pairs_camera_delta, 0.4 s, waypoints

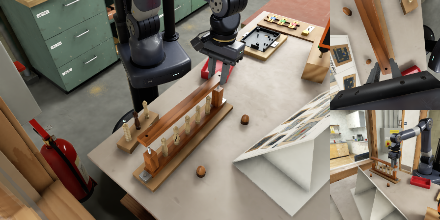R 152 -95 769, 3 72 69, -75 -44 49, 29. Camera 1561, -7 -69 -72

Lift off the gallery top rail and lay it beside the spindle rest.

position x=-5 y=-13 z=-1 rotation rx=-0.2 ry=-0.9 rz=-0.5 grip=-29
